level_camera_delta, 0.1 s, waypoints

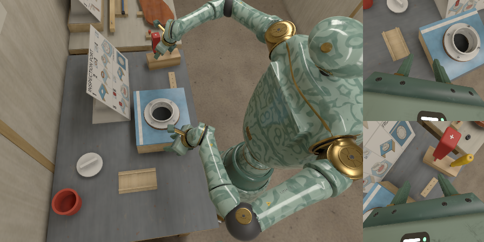R -42 857 876, -28 90 33, 52 -15 84, 70. L 16 878 396, -51 83 23, 44 2 90, 50. Base. Camera 1091, 6 87 49, 100 -7 0

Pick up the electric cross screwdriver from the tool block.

R493494529502518507500 L500500500500499501500 B500501500
